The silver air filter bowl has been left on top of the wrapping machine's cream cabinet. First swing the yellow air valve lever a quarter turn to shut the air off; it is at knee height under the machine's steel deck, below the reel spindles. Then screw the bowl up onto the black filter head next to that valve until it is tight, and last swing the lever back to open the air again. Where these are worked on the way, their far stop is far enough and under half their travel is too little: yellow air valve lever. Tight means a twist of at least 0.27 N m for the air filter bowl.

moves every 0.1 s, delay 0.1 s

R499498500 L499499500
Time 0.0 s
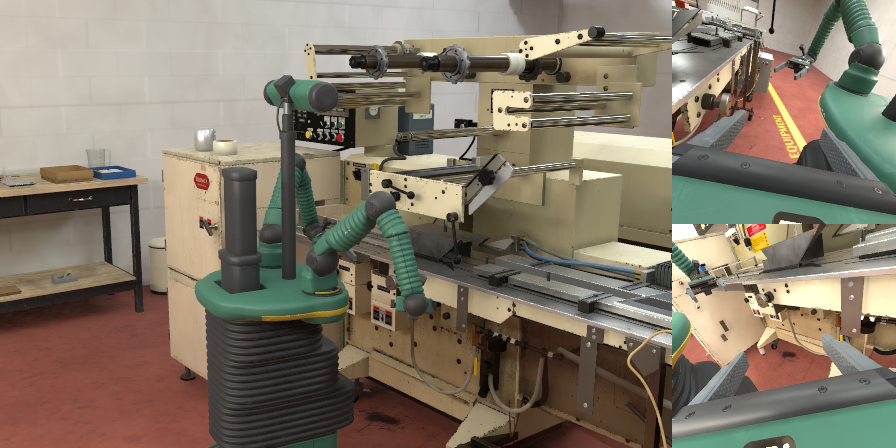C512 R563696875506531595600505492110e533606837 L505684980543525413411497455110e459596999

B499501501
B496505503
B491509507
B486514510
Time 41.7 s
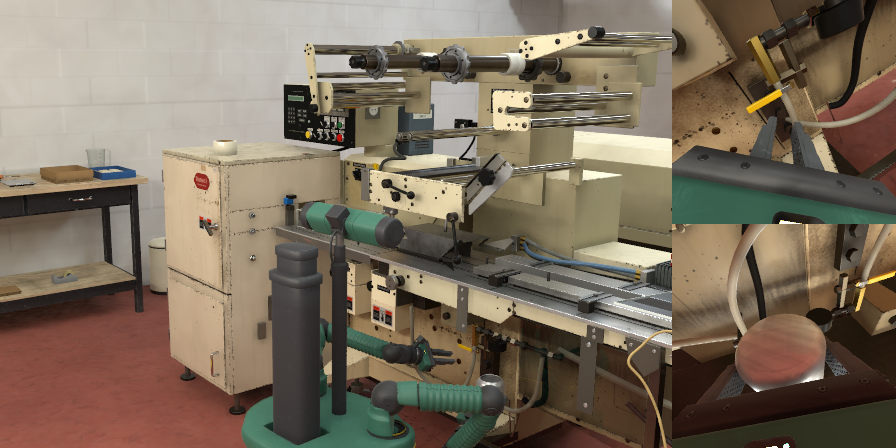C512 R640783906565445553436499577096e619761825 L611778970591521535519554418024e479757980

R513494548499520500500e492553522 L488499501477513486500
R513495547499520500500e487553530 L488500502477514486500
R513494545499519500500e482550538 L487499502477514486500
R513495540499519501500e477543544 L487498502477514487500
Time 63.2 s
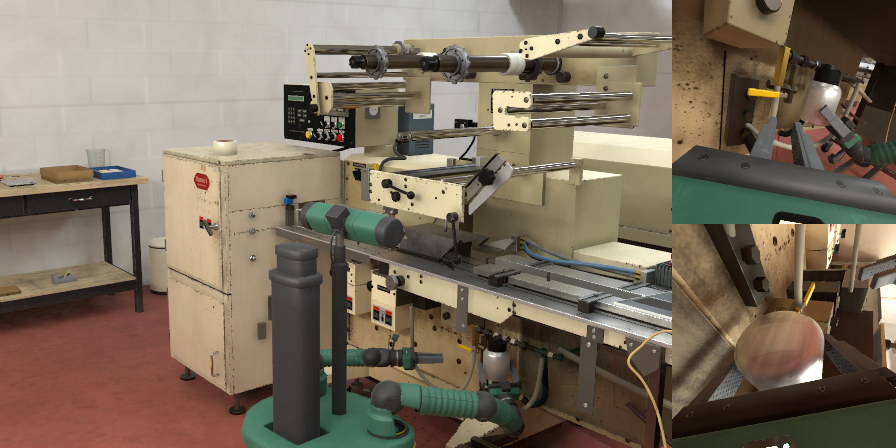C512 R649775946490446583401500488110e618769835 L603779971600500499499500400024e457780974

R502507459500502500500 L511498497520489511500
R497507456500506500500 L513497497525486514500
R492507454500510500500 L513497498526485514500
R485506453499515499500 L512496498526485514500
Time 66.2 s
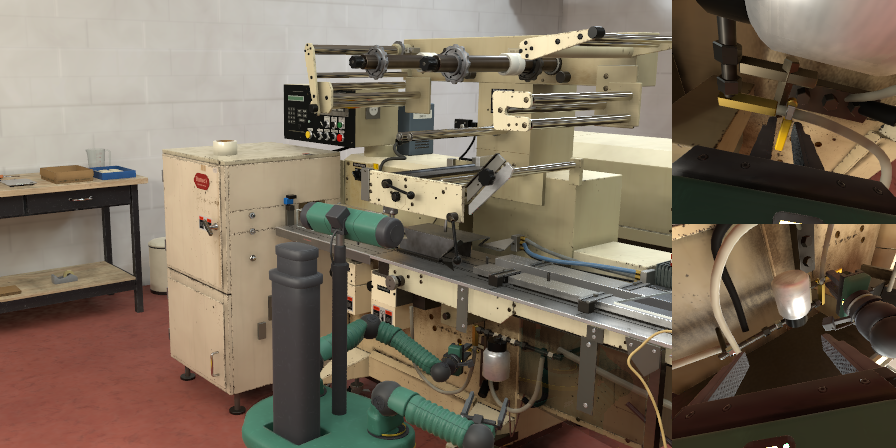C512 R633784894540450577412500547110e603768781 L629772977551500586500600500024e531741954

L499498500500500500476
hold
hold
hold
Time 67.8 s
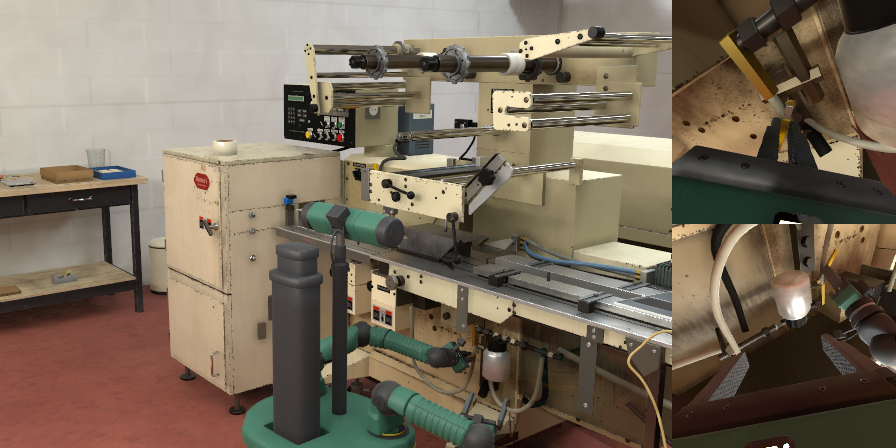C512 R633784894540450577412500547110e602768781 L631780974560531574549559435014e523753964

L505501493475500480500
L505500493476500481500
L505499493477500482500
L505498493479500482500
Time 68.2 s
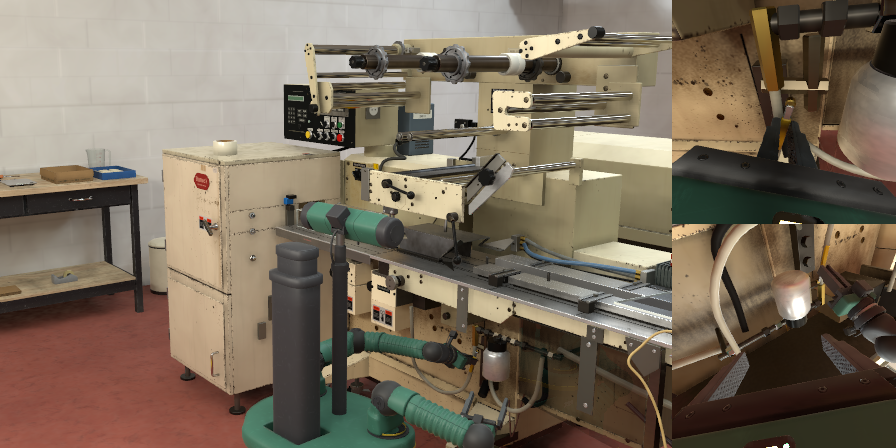C512 R633784894540450577412500547110e602768781 L633781971569538562559519422014e518761967

L504497494481500484500
L502496496489500490500
L500496499496500496500
hold
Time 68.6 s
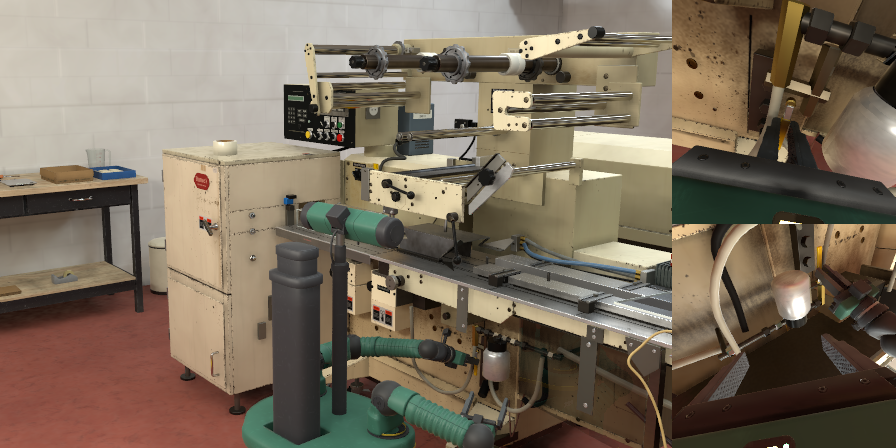C512 R633784894540450577412500547110e602768781 L635781970574538555561497421014e516766968

hold
L499496500501501499533
L498496499503501501500e500501500
L489495493e498502501
L480491487
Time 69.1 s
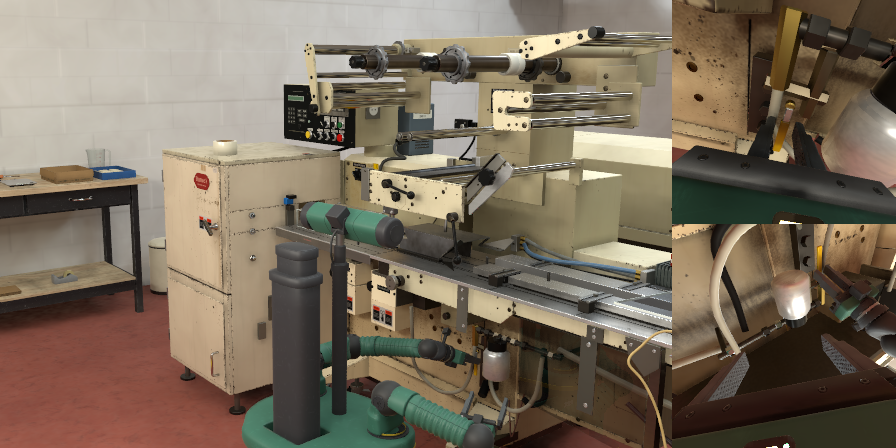C512 R633784894540450577412500547110e602768781 L634780970574538556560500420042e515766968

L472487485501502499500
L467489485501504499500
L460491489501508498500
L455492494501512498500
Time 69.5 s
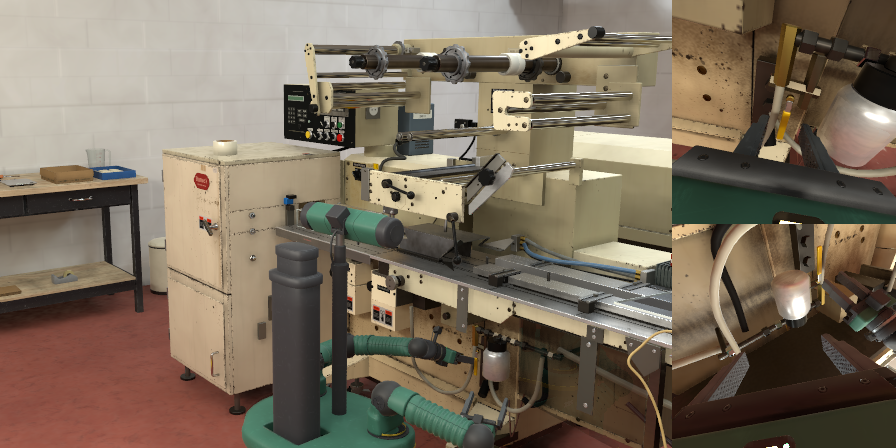C512 R633784894540450577411500547110e603768781 L622776963577536553556500417047e504766973

L452494497502515497500
L454495496502515497500
L470496497501510498500
L488498499
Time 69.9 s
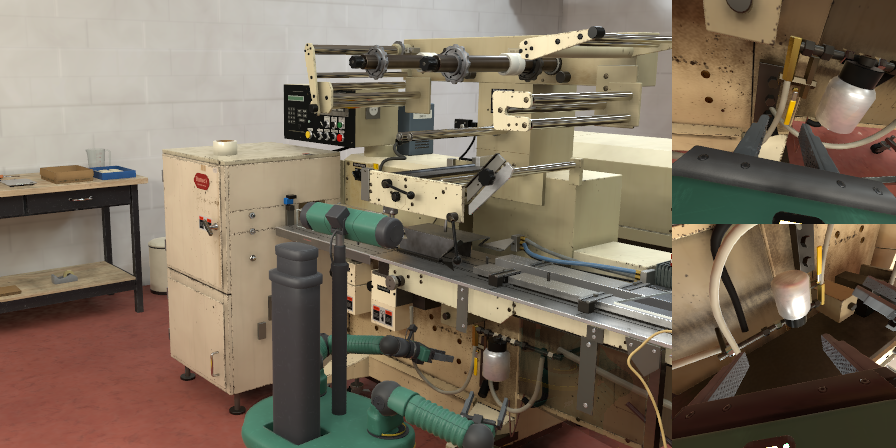C512 R633784894540450577411500547110e602768781 L603773961588530538539500408047e479769979

L498500500
hold
hold
hold
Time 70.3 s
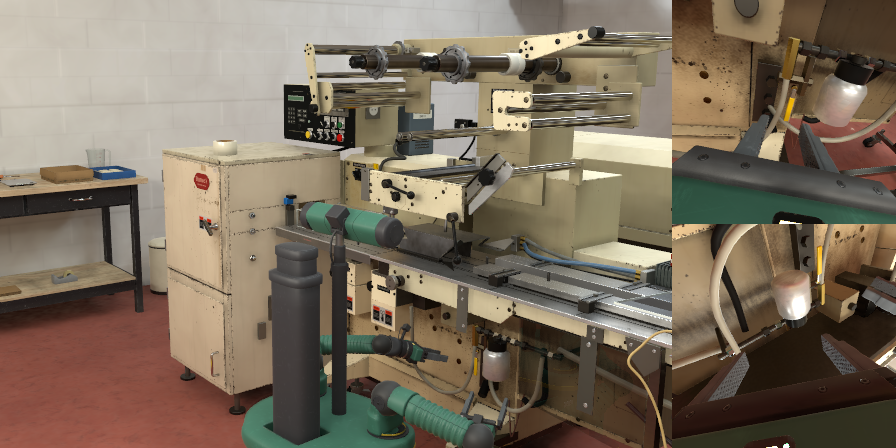C512 R633784894540450577412500547110e603768781 L602773961588530536538500407047e478769979

hold
hold
hold
hold
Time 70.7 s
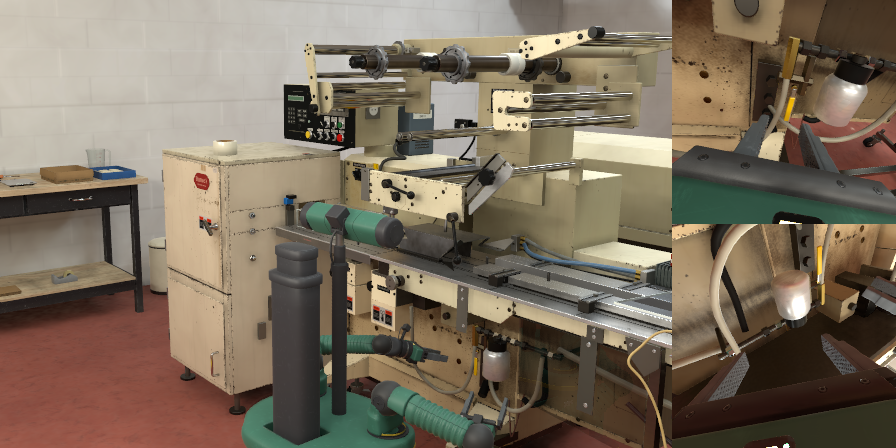C512 R633784894540450577412500547110e603768781 L602773961588531536538500407047e478769979

hold
hold
hold
hold
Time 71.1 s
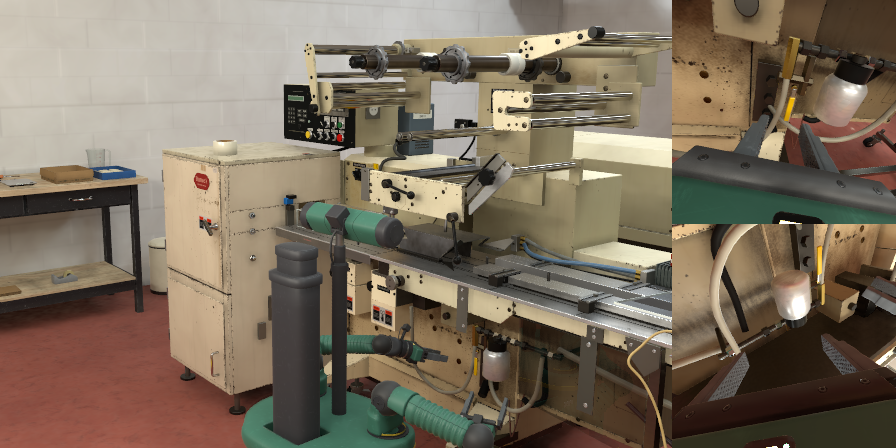C512 R633784894540450577412500547110e603768781 L602773961588531536538500407047e478769979

done
